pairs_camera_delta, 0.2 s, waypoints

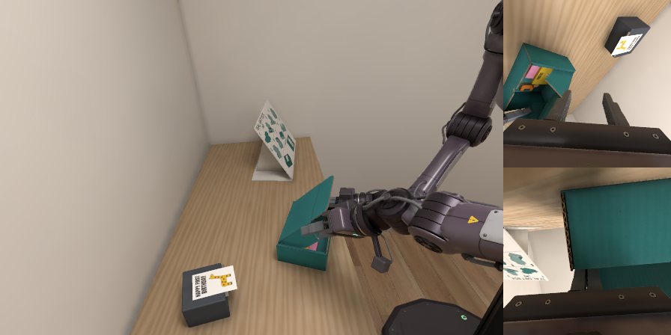R 228 119 910, -91 3 42, -36 50 -79, 2. L 152 155 631, -57 36 73, -82 -23 -53, 52. Base. Camera 1494, -11 -86 -50

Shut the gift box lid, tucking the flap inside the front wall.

R: position x=+0 y=+1 z=+1 rotation rx=-0.6 ry=+0.2 rz=-0.3 grip=-2 | L: position x=-14 y=-20 z=+4 rotation rx=-7.4 ry=+5.4 rz=+1.9
